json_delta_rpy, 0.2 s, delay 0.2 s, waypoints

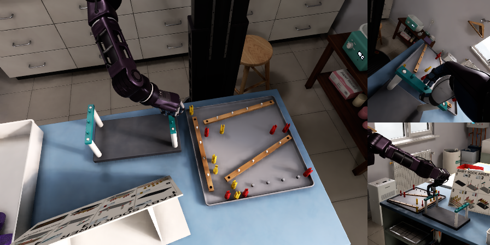R 411 -288 138, 0 2 -100, 5 100 2, 21, tips 13 22 105, 20 55 106, 6 55 106, -9 35 49, -18 34 44. Base. Camera 879 -307 809, -53 7 -84, 17 99 -3

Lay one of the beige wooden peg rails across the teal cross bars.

{"arm": {"position": {"x": -1.4, "y": 7.6, "z": 47.8}, "grip": 0.39, "thumb": {"thumb_x": 0.0, "thumb_y": -4.0, "thumb_z": 0.0}, "index": {"index_x": 0.1, "index_y": 6.4, "index_z": 0.0}, "middle": {"middle_x": 0.0, "middle_y": 6.4, "middle_z": 0.0}, "ring": {"ring_x": 0.0, "ring_y": -0.1, "ring_z": 3.4}, "little": {"little_x": 0.9, "little_y": -1.0, "little_z": 4.2}}, "base": {"forward": 0.7, "left": 0.9, "turn_left": 0.0}}
